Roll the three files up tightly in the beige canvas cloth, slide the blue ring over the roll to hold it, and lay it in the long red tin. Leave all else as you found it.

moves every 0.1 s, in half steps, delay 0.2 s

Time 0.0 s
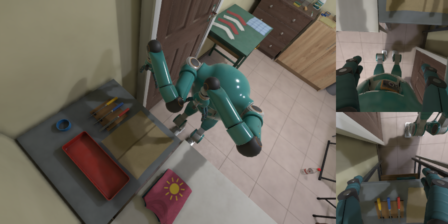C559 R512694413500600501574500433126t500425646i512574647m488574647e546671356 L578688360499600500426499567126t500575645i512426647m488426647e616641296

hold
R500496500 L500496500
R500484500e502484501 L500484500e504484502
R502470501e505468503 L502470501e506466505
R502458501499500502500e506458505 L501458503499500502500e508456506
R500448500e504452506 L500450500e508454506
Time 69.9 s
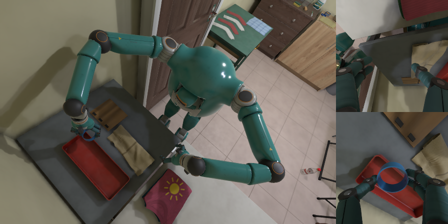C559 R446702317501600491599500510057t500463645i512537646m488537646e455624393 L546703301474587543415500448085t500552646i512449647m488450647e636643273

R600502496498478499500e509490484
R601504498498478499500e510490482
R601504504501478498500e511490481
R601502507500478500500e514488478
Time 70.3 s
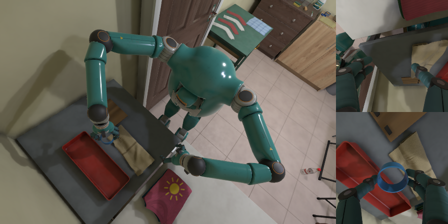C559 R469702315502600491596500527057t500463645i512537646m488537646e457621390 L546703301474587543415501448085t500552646i512449647m488450647e635643273

R602504510500478500500e515492473
R600506511501478498500e516492472
R600504511500478497500e520492467
R600502511498478499500
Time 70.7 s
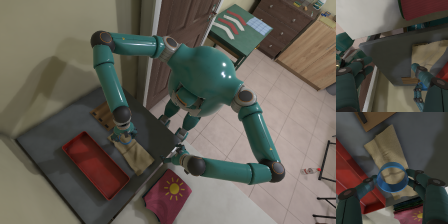C559 R492703316503600492590500543057t500463645i512537646m488537646e461619384 L546703301474587543415501448085t500552646i512449647m488450647e635643273

R599510513501480498500
R593514510501480498500
R576522512500484500500
R558530512500490500500
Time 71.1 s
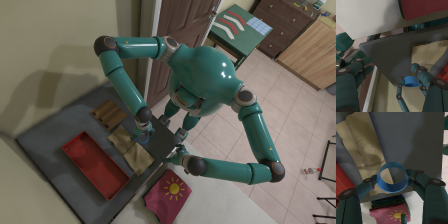C559 R514705319505600493582500557057t500463645i512537646m488537646e467619374 L546703301474587543415500448085t500552646i512449647m488450647e636642273

R541538511e520512470
R529544509500498497500
R522548508
R518548510
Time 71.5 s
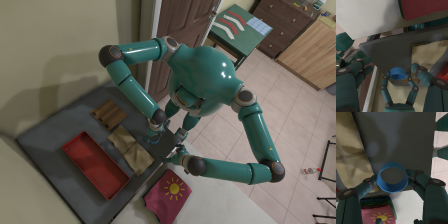C559 R525711321505600493579500562057t500463645i512537646m488537646e471621369 L546703301474587543415500448085t500552646i512449647m488450647e636642273

R512538507
R507528504
R502522501
R500518500t500507499i500494499m500495499
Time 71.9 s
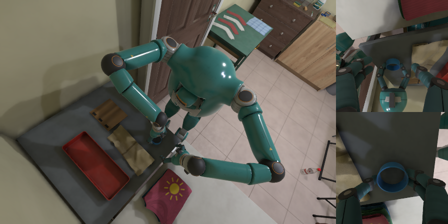C559 R529722323506600493578500562057t500463645i512537646m488537646e472628364 L546703301474587543415500448085t500552646i512449647m488450647e636642273

R500510500t500502500i500498500m500498500
Rt500499500i500501500m500501500
Rt500498500i500502500m500502500
Rt500497500i500504500m500504500
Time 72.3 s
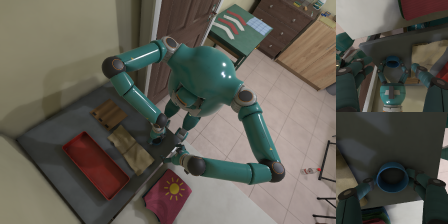C559 R529724323506600493578500562058t500462645i512537646m488537646e473629364 L546703301474587542415500448085t500552646i512449647m488450647e636642273

Rt500496500i500505500m500505500
Rt500492500i500507500m500507500
Rt500494500m500506500
hold
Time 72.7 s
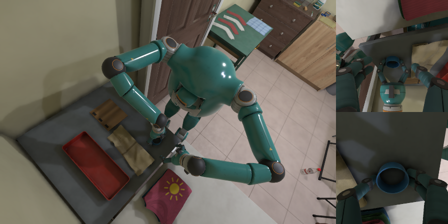C559 R529725323506600493578500562066t500458645i512541646m488541646e473629364 L546703301474587543415500448085t500552646i512449647m488450647e636642273

hold
hold
hold
R495478503
R491458508e494464516
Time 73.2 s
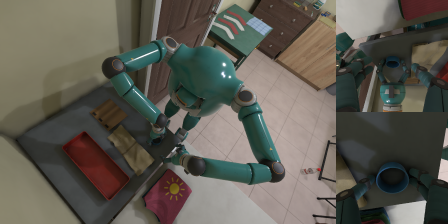C559 R529725323506600493578500562075t500453645i512546646m488546646e473629364 L546703301474587543415500448085t500552646i512449647m488450647e636642273

R487446510
R478448510502498501500t500501500i500499500m500499500
R462456505503496503500t500505500i500496500m500496500
R443472499503494503500t500501500i500499500m500499500
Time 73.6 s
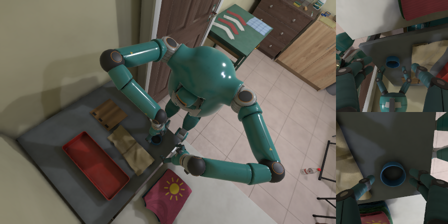C559 R526714325506600493578500563075t500453645i512546646m488546646e470621369 L546703301474587543415500448085t500552646i512449647m488450647e636643273

R423490492505490504500m500499500
R411504488506488505500t500499500
R407508487506490505500
R409508487505490504500e484510523
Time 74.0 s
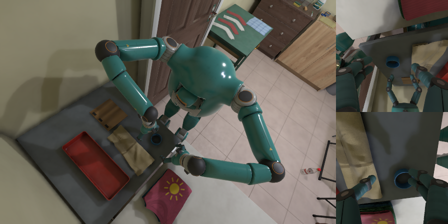C559 R510711324503600497574500568072t500455645i512544646m488544646e464621377 L546703301474587543415500448085t500552646i512449647m488450647e636643273

R427508488503490503500e489506517
R447506492503494503500
R471504497
R491502498502498501500
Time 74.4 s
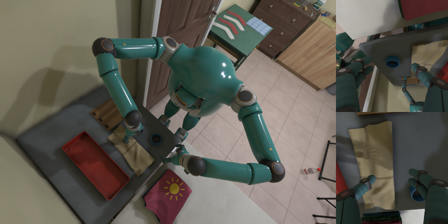C559 R494712321501600500569499572072t500455645i512544646m488544646e461623381 L546703301474587542415500448085t500552646i512449647m488450647e636643273

R500500500
hold
hold
hold
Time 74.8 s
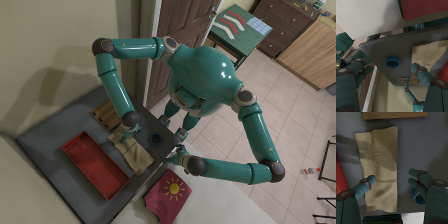C559 R493713321501600501568499573072t500455645i512544646m488544646e461623381 L546703301474587543415500448085t500552646i512449647m488450647e636643273

R500518494500502500500
R498534490501504498500
R496540492503502497500
R498534493
R500528497
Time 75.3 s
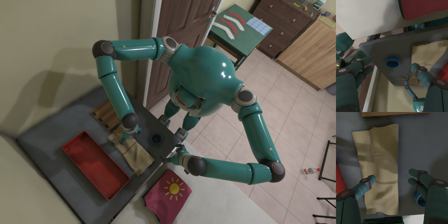C559 R492716320501600502570498572072t500455645i512544646m488544646e461626380 L546703301474587543415500448085t500552646i512449647m488450647e636643273

R500522500500502500500
R500518500
R500516500t500504500i500496500m500496500e502504494
R500512500t500512500i500488500m500488500e504500495
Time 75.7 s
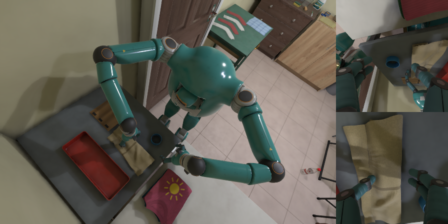C559 R492723320502600503570497571072t500455645i512544646m488544646e461631377 L546703301474587543415500448085t500552646i512449647m488450647e636643273

R500506500t500512500i500488500m500488500
Rt500512500i500488500m500488500
Rt500512500i500488500m500488500
Rt500512500i500488500m500488500
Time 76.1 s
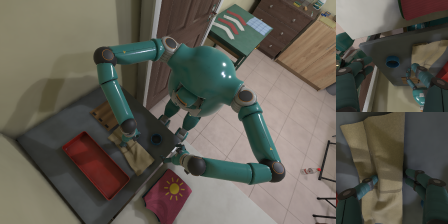C559 R492724319502600502570498571055t500463645i512535646m488535646e462630377 L546703301474587542415500448085t500552646i512449647m488450647e636642273

Rt500501500i500499500m500499500
Rt500515496i500489497m500489497
Rt500528490i500479493m500479493
Rt500537485i500473490m500472490
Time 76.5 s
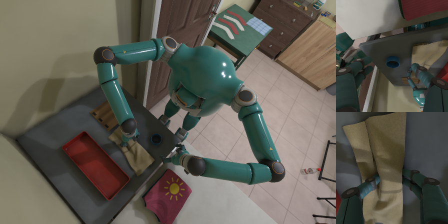C559 R492724319502600501570498571045t500467646i512529647m488529647e462630377 L546703301474587543415500448085t500552646i512449647m488450647e636642273

hold
Ri500473491
Rt500535486
hold
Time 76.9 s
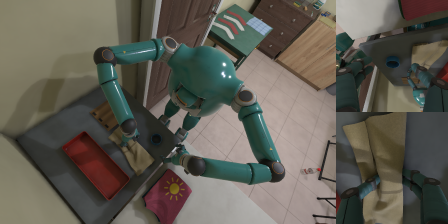C559 R492725319502600501570498571044t500468645i512528646m488529647e462630377 L546703301474587543415500448085t500552646i512449647m488450647e636642273

hold
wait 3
R499492502
R497478500
R495466493
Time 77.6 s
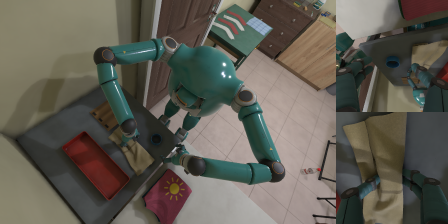C559 R492724319502600502570497571044t500468645i512528647m488529647e462630377 L546703301474587543415500448085t500552646i512449647m488450647e636642273

R494466492
R491466489
R484468484499500502500
R474468475496498505500
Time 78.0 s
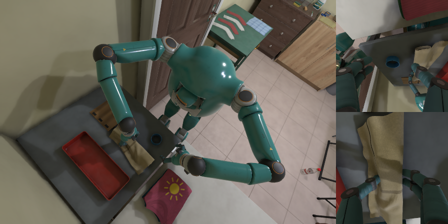C559 R490717318502600502570497571044t500468645i512528647m488529647e462627378 L546703301474587542415500448085t500552646i512449647m488450647e636642273

R465466468493498505500
R460466464493500505500e505484497
R457468461494500508500 L497502503
R458468460494498508500 L485506518
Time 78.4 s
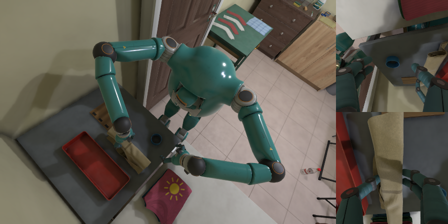C559 R483710311499600499570501572044t500468645i512528647m488529647e462625378 L546703301474587543415500448085t500552646i512449647m488450647e636642273

R458466460492498506500 L469512537
R457470461492500506500 L456522555e450508497
R457470461494500508500 L449524561
R458468460494500508500 L454522555
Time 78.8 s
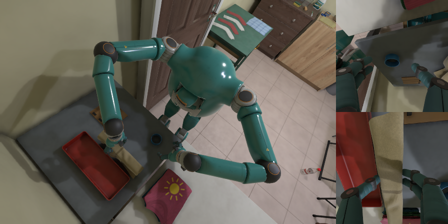C559 R474703302495600494569508572044t500468645i512528647m488529647e464624377 L540706308474587543415500448085t500552646i512449647m488450647e628644273

R458470460492500506500e513494482 L467516540
R463472463492500506500 L484508523
R469474469495498506500
R481484482
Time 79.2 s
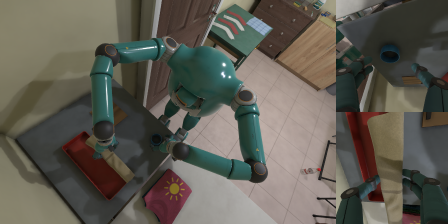C559 R465697295491599490568514572044t500468645i512528647m488529647e465623374 L533709317474587543415501448085t500552646i512449647m488450647e620646273

R494496495499500502500
hold
L500500500
hold
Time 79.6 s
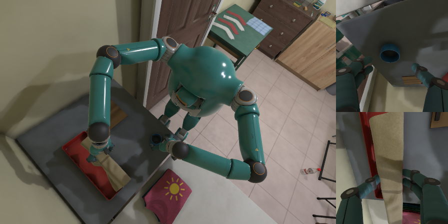C559 R462694292489599488568516572044t500468645i512528647m488529647e467623372 L533709318474587543415500448085t500552646i512449647m488450647e619646273

hold
hold
hold
R500498500
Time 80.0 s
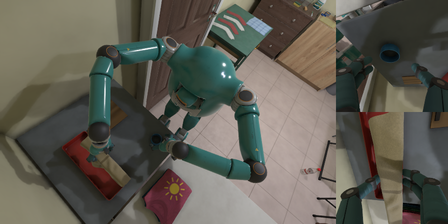C559 R462694292489599488568516572044t500468645i512528647m488529647e467623372 L533709317474587543415500448085t500552646i512449647m488450647e619646273

hold
hold
hold
hold
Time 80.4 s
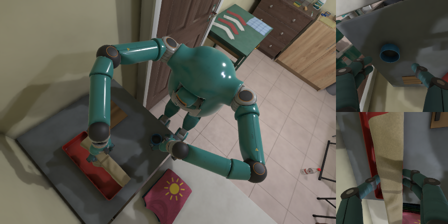C559 R462694292489599488568516572044t500468645i512528647m488529647e467623372 L533709318474587543415500448085t500552646i512449647m488450647e619646273

hold
hold
hold
hold
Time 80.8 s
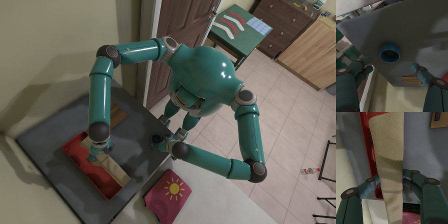C559 R462694292489599488568516572044t500468645i512528647m488529647e467623372 L533709318474587543415500448085t500552646i512449647m488450647e619646273

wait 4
L499502502
L498514509
L497528519
L496534523
L495534522
L494528516
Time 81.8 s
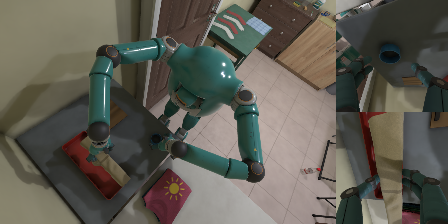C559 R462694292489599488568516572044t500468645i512528647m488529647e467623372 L532713320474587543415501448085t500552646i512449647m488450647e618648273

L495524512
L498522509
L496522507
L496520507
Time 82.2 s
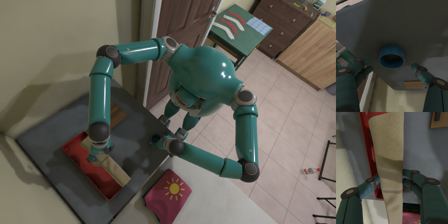C559 R462694292489599488568516572044t500468645i512528647m488529647e467623372 L531720324474587543415501448085t500552646i512449647m488450647e615653274

L498518506t500495500i500504500m500503500
L499512502t500488500i500512500m500511500
L499506502
Lt500492500i500512500m500511500
